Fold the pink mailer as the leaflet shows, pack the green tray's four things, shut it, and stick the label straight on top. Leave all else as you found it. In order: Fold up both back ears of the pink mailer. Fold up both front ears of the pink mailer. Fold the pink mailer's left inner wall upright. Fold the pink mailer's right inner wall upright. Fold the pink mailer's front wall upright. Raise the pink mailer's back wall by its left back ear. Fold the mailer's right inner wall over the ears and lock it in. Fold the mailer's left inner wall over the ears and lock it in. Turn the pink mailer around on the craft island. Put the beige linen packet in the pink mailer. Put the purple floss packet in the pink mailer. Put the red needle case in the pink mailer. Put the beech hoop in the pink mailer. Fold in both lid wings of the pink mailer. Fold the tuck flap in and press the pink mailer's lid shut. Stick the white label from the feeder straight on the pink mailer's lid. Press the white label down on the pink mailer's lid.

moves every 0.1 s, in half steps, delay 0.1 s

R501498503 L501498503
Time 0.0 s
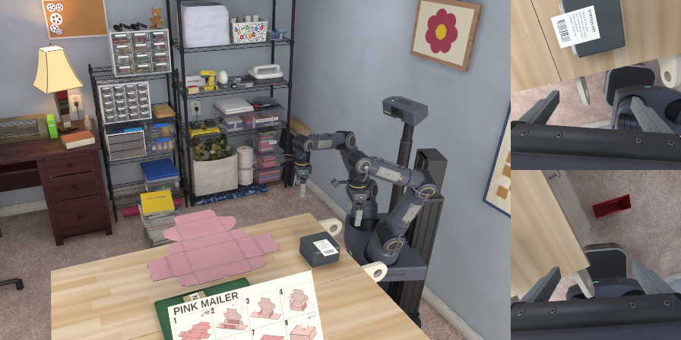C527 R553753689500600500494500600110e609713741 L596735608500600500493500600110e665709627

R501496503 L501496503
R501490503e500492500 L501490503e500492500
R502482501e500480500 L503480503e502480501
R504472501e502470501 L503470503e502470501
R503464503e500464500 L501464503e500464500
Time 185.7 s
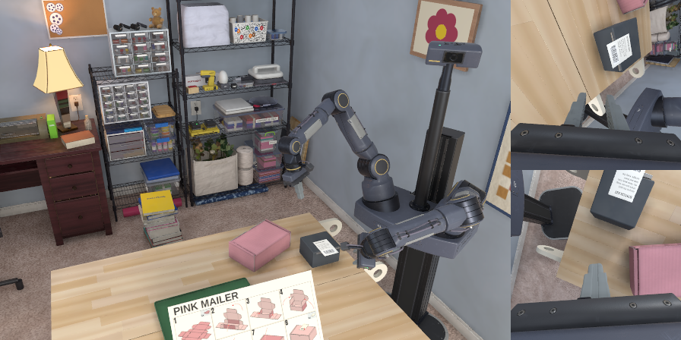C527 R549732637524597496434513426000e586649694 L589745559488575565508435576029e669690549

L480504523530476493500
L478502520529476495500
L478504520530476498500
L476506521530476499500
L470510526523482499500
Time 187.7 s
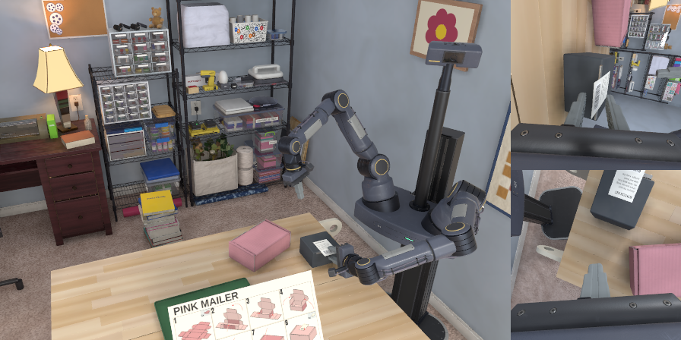C527 R549732637524597496434513426000e586649694 L573761587464534587487406532029e668713544

hold
hold
L504498501
L504498501500500500470
hold
L502498501
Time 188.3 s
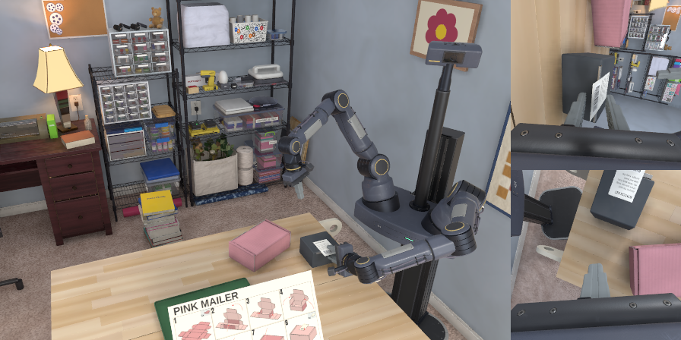C527 R549732637524597496434513426000e586649694 L573761587464534587487406532029e667713544

hold
hold
hold
L502506501
L500498506
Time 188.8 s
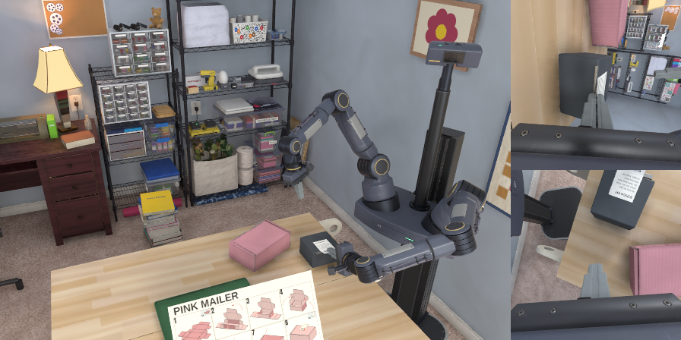C527 R549732637524597496434513426000e586649693 L573759588464533587487406531000e667713544

L498490512
L494478517
L494470517
L501462503
L508456488
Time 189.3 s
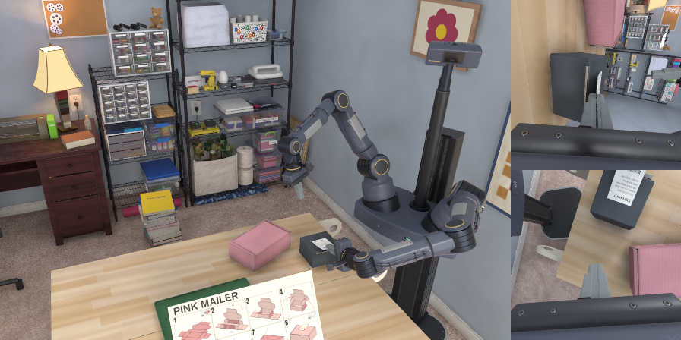C527 R549732637524597496434513426000e586649694 L571756590464534587487406532000e667710545

L515450473
L516454465
L502468469498490499500
L484484478496478499500
L470492482495470496500
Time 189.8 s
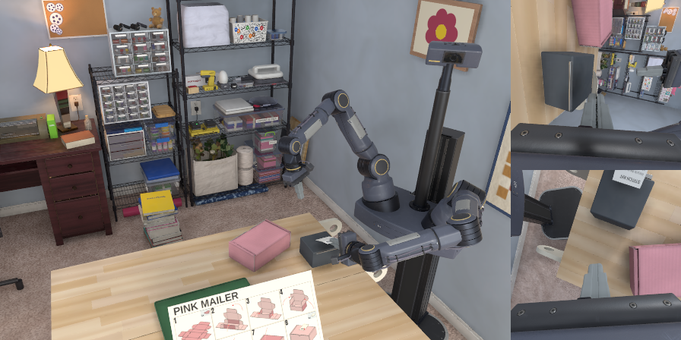C527 R549732637524597496434513426000e586649694 L573745584462535585486406532000e670704544

L465492480493464496500
L463492477493462496500
L466492476493462496500
L464492475493462496500
L463492477494460494500
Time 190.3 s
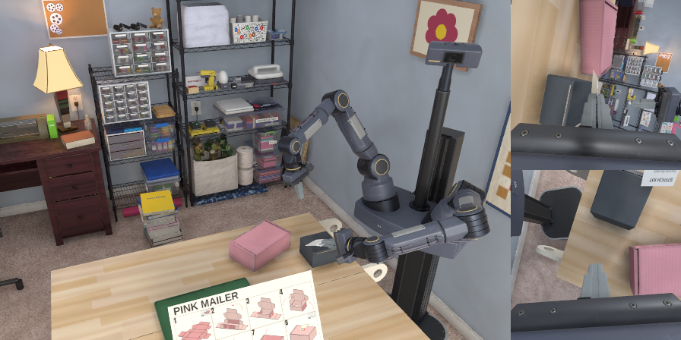C527 R549732637524597496434513426000e586649694 L564744578439541568472409531000e674696544

L466490476496460494500
L471488473496462494500
L472486471496462494500
L475482473496460492500
L487478475496460492500
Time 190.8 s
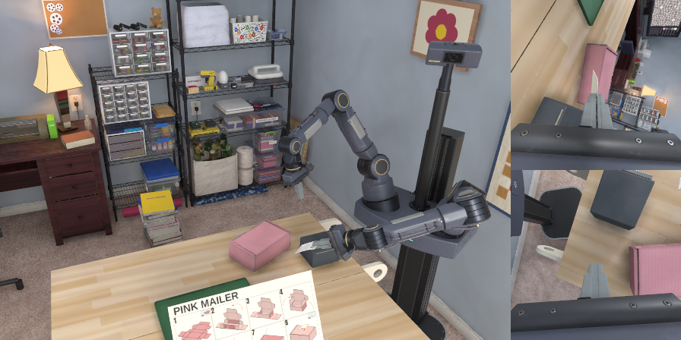C527 R549732637524597496434513426000e586649693 L554741571422548542458412522000e673686549

L500472475496462492500
L515474480497462491500
L525478487499462491500
L532482494499462491500
L537488496499462491500
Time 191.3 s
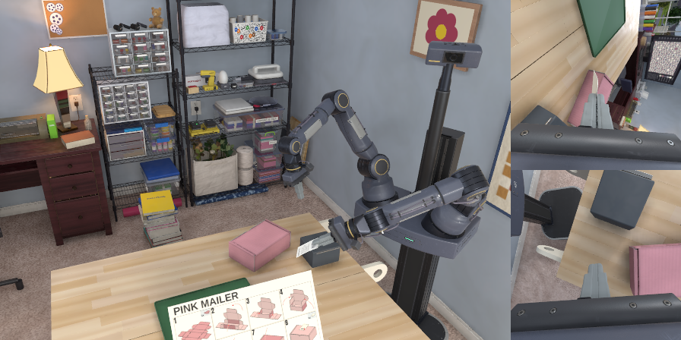C527 R549732637524597496434513426000e586649693 L555736566417554512446416507000e673667561

L539488498499460491500
L540490499501462492500
L540490501501462492500
L541494503501462490500
L540494505503462491500
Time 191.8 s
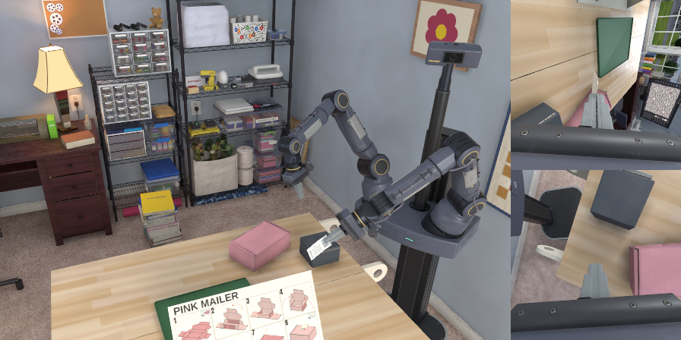C527 R549732637524597496434513426000e586649693 L564733565422561484441420487000e671650586

L542494506503460491500
L543494504503460492500
L540492505503462492500
L542494506503462491500
L542494508503462492500
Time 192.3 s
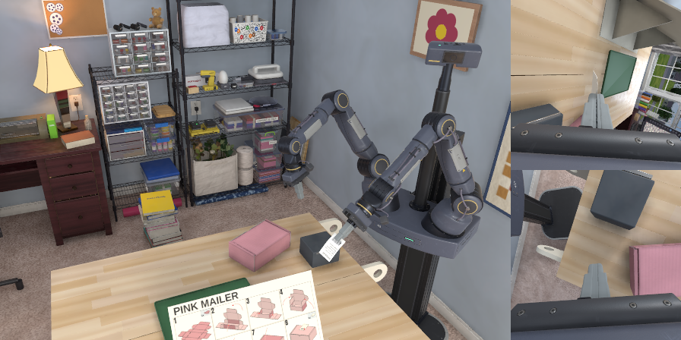C527 R549732637524597496434513426000e586649693 L575732565436566461444425465000e665646623

L540494507504466493500
L534496505504472495500
L520498503501482496500
hold
hold
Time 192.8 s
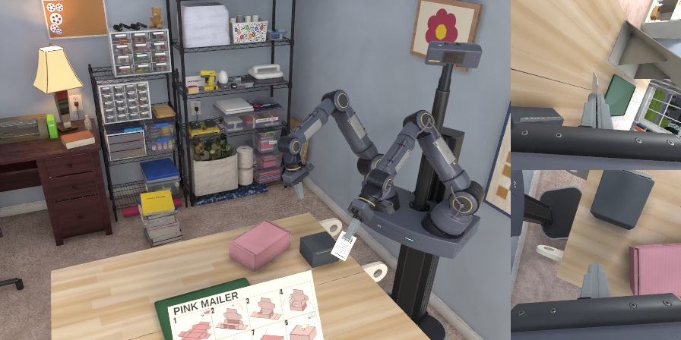C527 R549732637524597496434513426000e586649693 L583730566451570448452429448000e659656650

L504500499
hold
B498498501
B495494504
B492489507
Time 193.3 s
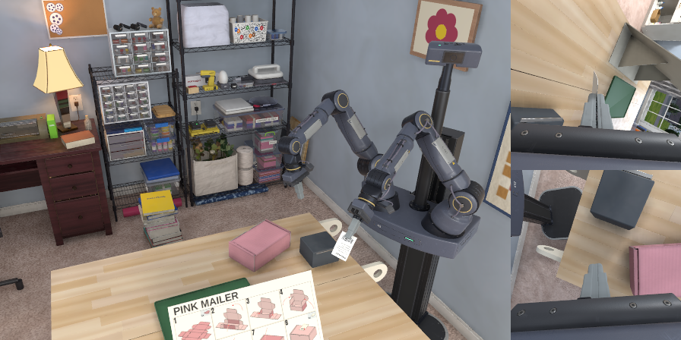C527 R549732637524597496434513426000e586649694 L583730566452571448452429448000e659657651

B489484509
B485479512
B482474515
B479471517
B476466519
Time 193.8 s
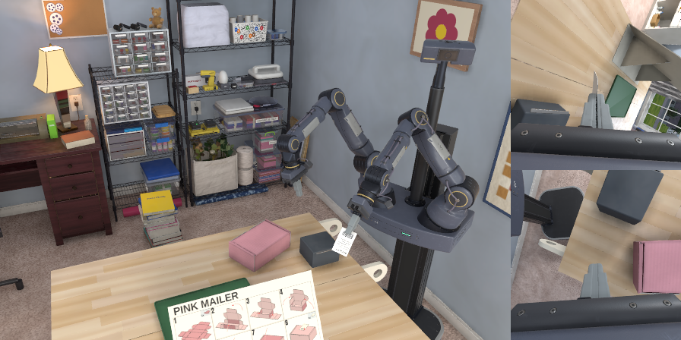C527 R548732643524597497437513424000e582649701 L584730574454571446454429446000e657657661

B473462522
B470458525
B468455526
B466451528
B463448530
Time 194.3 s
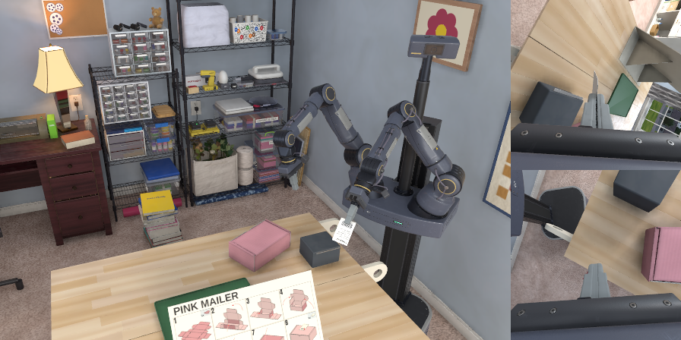C527 R544732656525597499443513419000e574649717 L587730591458571443458429443000e652657683

B461445532
B459442533
B460442533
B458440534
L503500499 B457438536
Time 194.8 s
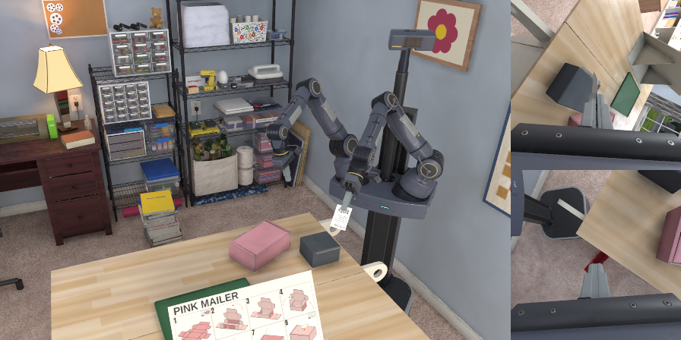C527 R538732675525597502453513413000e560649739 L587730615465571438465429439000e641657714

B456436537
B456436536
B456435537
B456436537
B456437537
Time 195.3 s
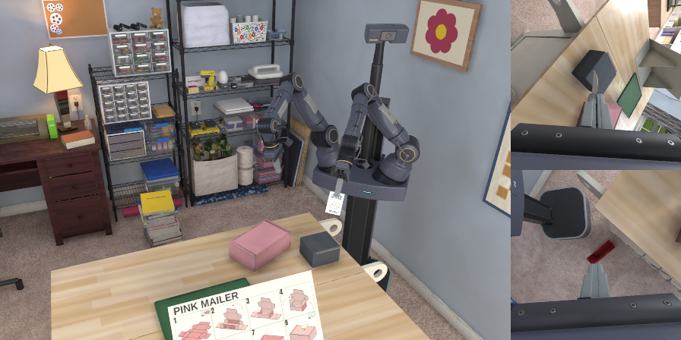C527 R528732695524597505465513407000e542649761 L585730642474571434474429434000e625657747

B456437536
B458439535
B459441534
B460444532
B461445532
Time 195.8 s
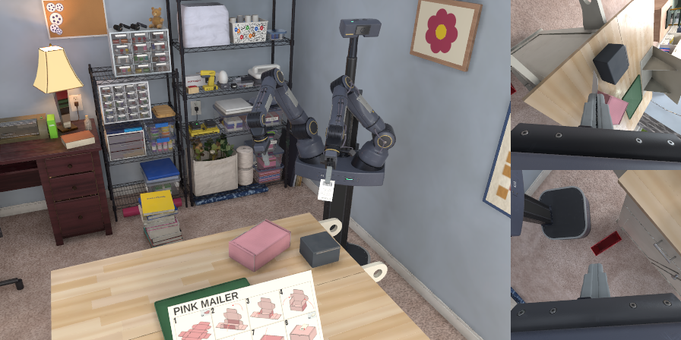C527 R515732713523597508477513404000e521649780 L579730667482571431482429432000e606657777

B463447530
B466451528
B468455526
B470458525
B474463521
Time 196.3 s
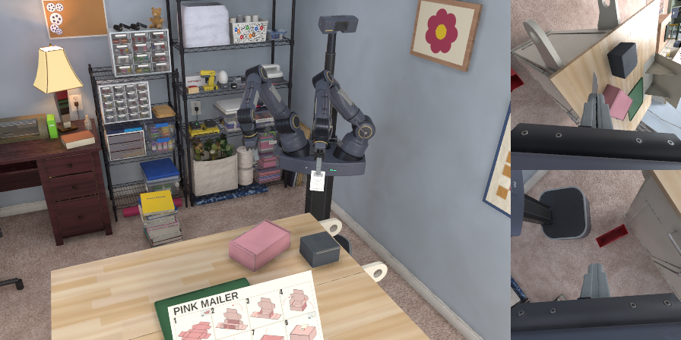C527 R504732727522597510488513402000e502649794 L571730688490571430490429430000e586657800

B476465520
B479470517
B482475515
B485480512
B488484509
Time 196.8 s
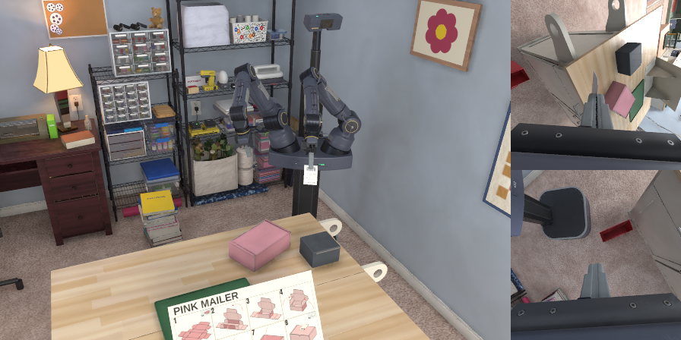C527 R495732735522597512494513401000e489649802 L565730701495571429495429430000e573657814

B492488507
B495494504
B498497502
B500495502
B501489505
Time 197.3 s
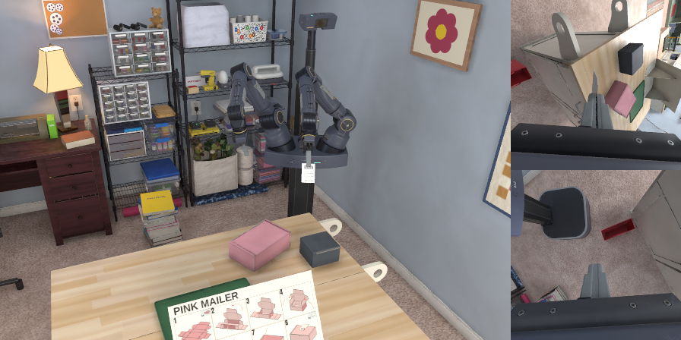C527 R492732737521597512496513401000e485649804 L563730705496571429496429429000e568657818

B500483509
B500476513
B501469516
B501463519
B501457522
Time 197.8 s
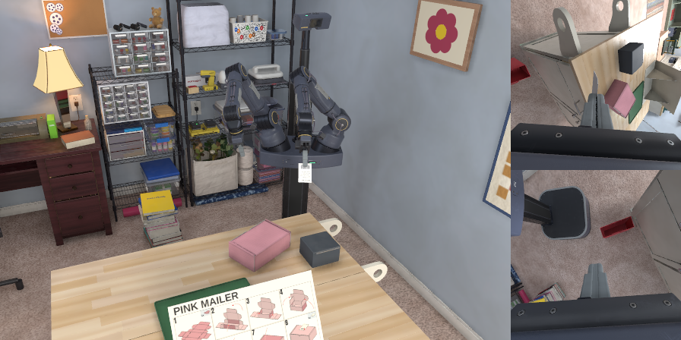C527 R486731735521597513500513401000e476649801 L559730705499571429499429429000e559657818

B501451525
B502446528
B502442530
B503437533
B502435533
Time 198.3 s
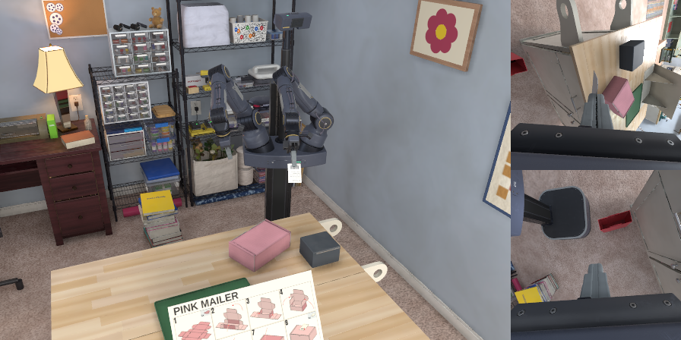C527 R471731727519597515509513401000e454649792 L546730704505571429506429430000e535657817

B503430536
B503427538
B503426538
B503425539
B503423540
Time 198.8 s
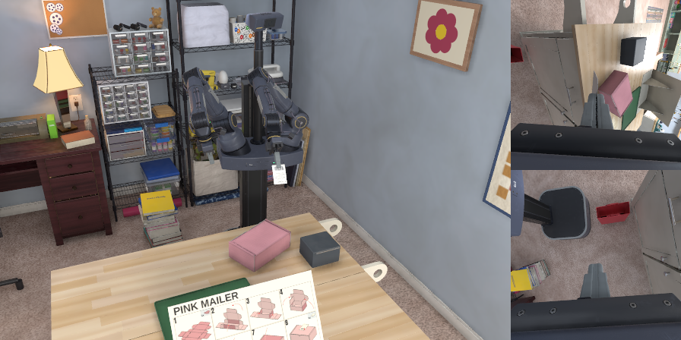C527 R450732713517597517522513403000e425649776 L527730700515571431514429431000e503657811

B503425539
B503424539
B503425539
B503427537
B503428537
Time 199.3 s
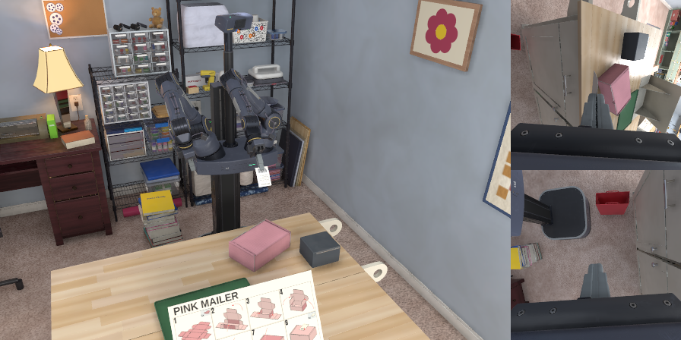C527 R430732696515597520536513408000e397649755 L508730694524571434524429434000e468657800

B503432535
B502436533
B502440531
B502443530
B502448527
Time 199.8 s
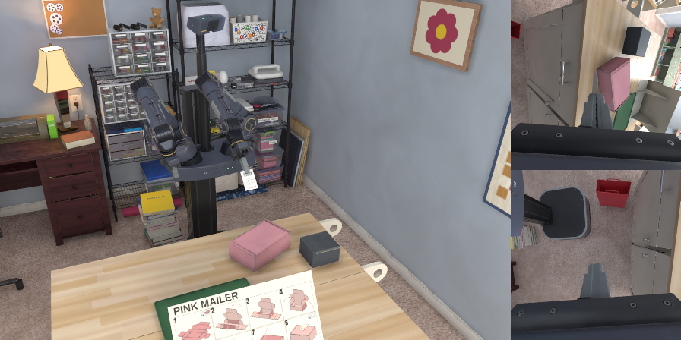C527 R415732679512597521547513413000e374649733 L493730687532571437532429437000e439657787

B501454523
B501460520
B501466518
B501472515
B500478512
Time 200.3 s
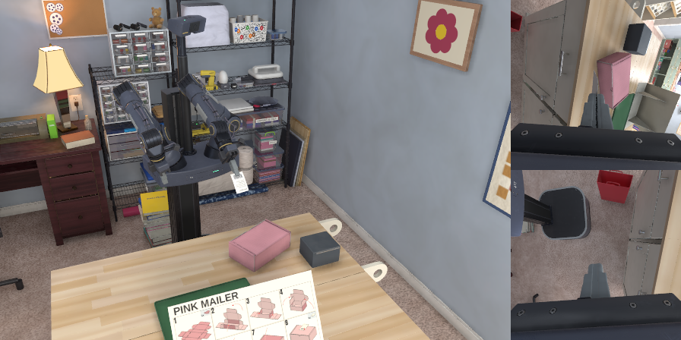C527 R406732666510597522554513417000e361649716 L482730680538571440537429440000e421657775

B500484508
B500491504
B502496502
B507494504
B514487508
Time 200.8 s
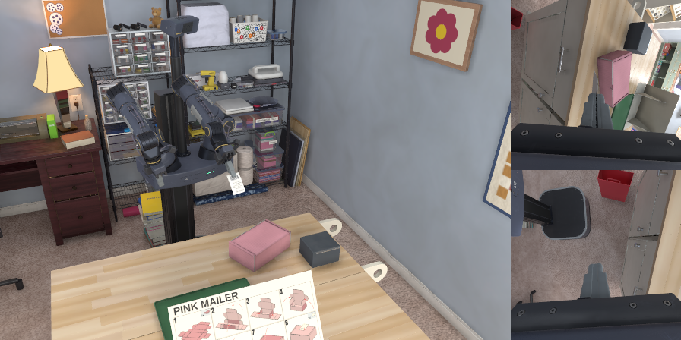C527 R403732661510597523556513418000e357649711 L479730678539571441539429441000e416657772

B522479512
B531472517
B538466521
B543461524
B546458525
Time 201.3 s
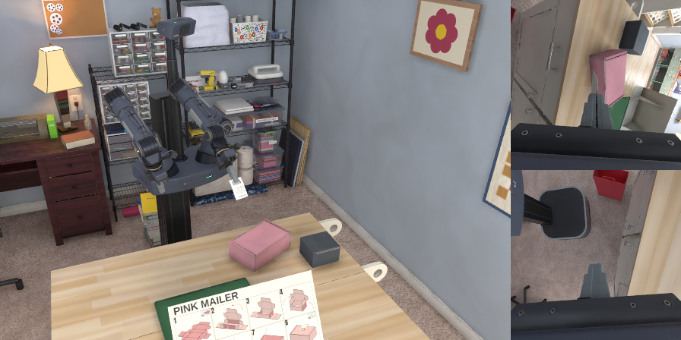C527 R407731644509597523560513421000e359649691 L483730665542571443542429443000e414657754

B550454528
B552453529
B551454528
B550455527
B547458526
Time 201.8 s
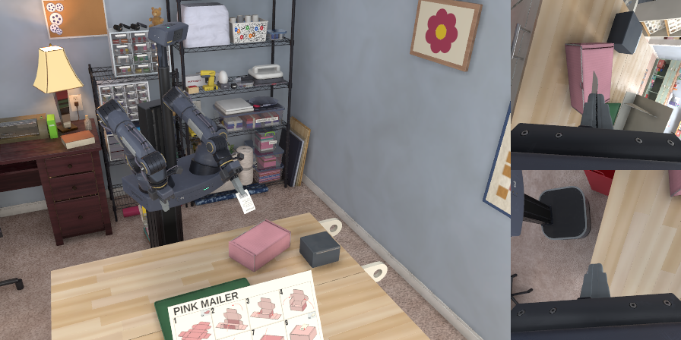C527 R418732610506597524568513428000e365649652 L491731638548571448547429447000e414657721

B543461524
B538466521
B531472517
B523479513
B515486508
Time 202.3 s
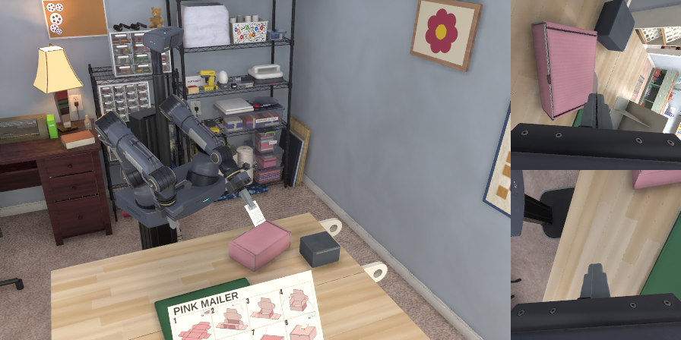C527 R429732583504597524573514434000e373649621 L500731616552571452552429451000e416657694

B506493504
hold
hold
hold
hold
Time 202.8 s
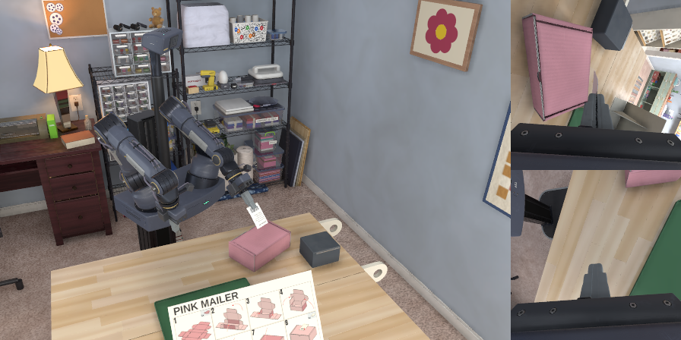C527 R431731579504597524575513435000e374649615 L501730614552571452552429453000e416657689

hold
hold
hold
R527506507 L502504501
R558514511 L505510497
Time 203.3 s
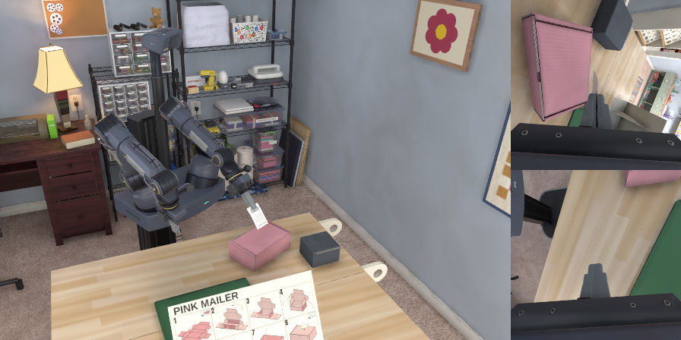C527 R431732578504597524575513435000e375649615 L501730613552571452552429452000e417657688

R584522514 L506516496
R594522517 L506516496
R599524519 L506516496
R597524518 L506516496
R598524516 L506516496
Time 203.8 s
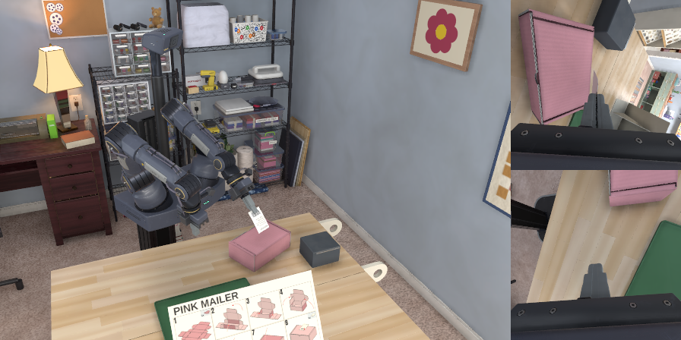C527 R452737581504597524575514435000e387655607 L503734611552571453552429452000e419658686

R598524516 L506518496
R595524517 L506518496
R597524518 L504516493500502500500
R598524516 L506516494
R596524515 L506516496
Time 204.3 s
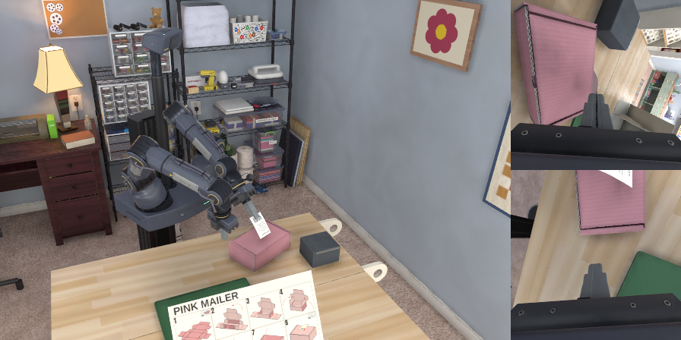C527 R477744584504597524574514435000e407666602 L504739609552571452552429452000e422659682

R585522516 L506514496
R571518515 L503512497
R541510510
hold
hold
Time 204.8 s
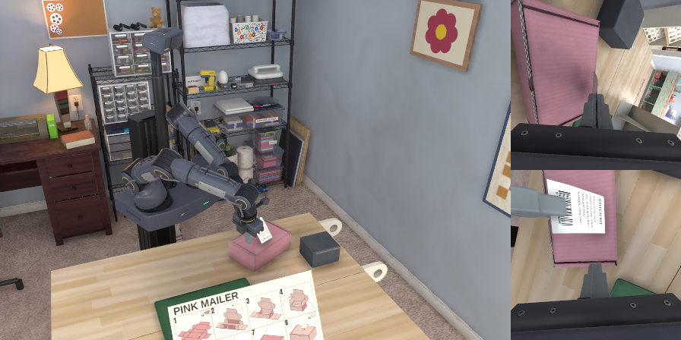C527 R497749586503597524574514435000e424677604 L506743608552571452552429452000e424661680

hold
R499498502 L502514501
L500530500
L494534506
R504500508 L487530515
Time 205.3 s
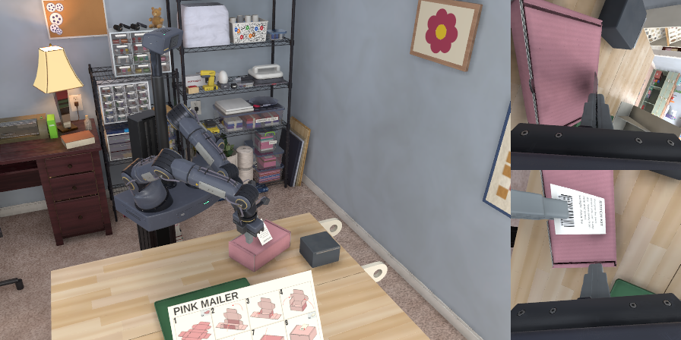C527 R497749586504597524574513435000e424677604 L506746607552571452552429452000e425661679

R523502527500498500500 L482530517
R544506551 L484532516
R557508563 L487534515
R554514565 L489534513
R542534550 L493520508
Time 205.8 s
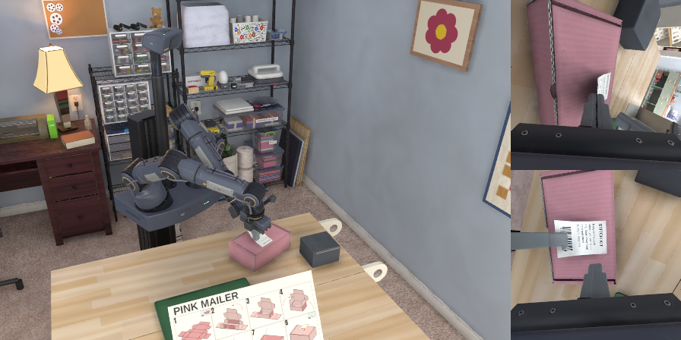C527 R505751594504597524575514435000e431680607 L502755610552571452552429452000e428661678

R527552532 L496506505
R511544516
R502522507
R499512502
R497510501
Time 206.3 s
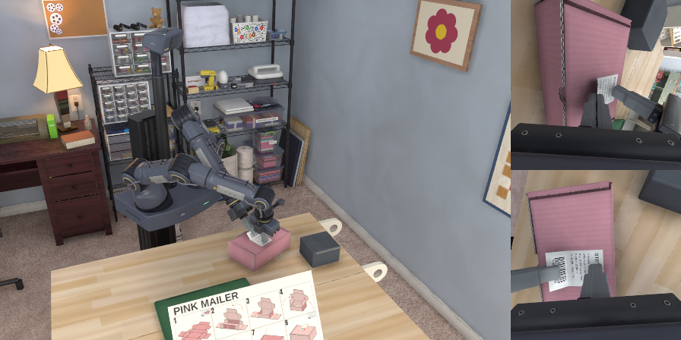C527 R512760601504597524575513435000e437685610 L501757611552571452552429452000e429661678

hold
hold
R499510502 L497496503501500503516
L494494504504500506500
L494492506
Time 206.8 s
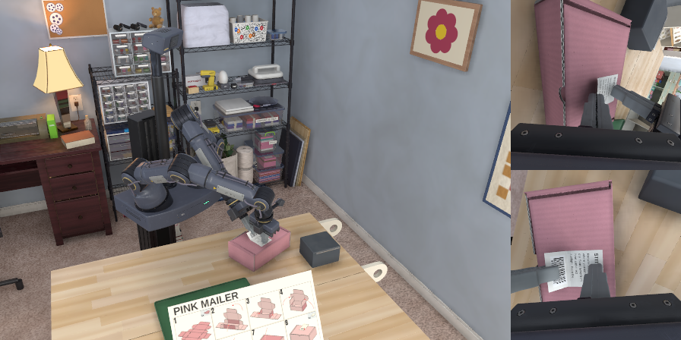C527 R512760601504597524575513435000e437685609 L501757611552571452552430452000e429661678

L491492508
L487492515
L482496517
L475494525
R500506500 L471490535
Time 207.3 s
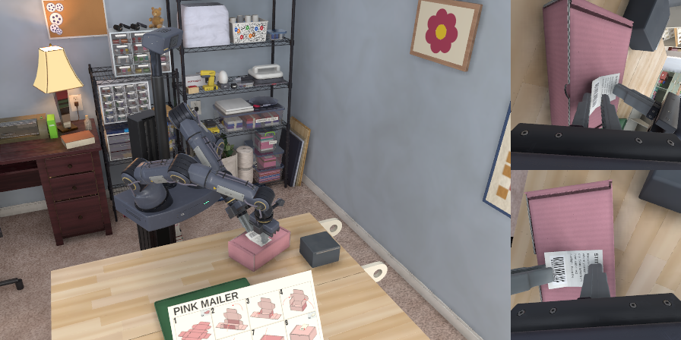C527 R512760602504597524575513435000e437685610 L499756614550573454554431451016e426660679

R499488502 L493484552
R497472503498500499500 L521480568
R487472513485502501500 L539474585
R475486525470502501500 L543470592
R468494533464502501500 L540468594
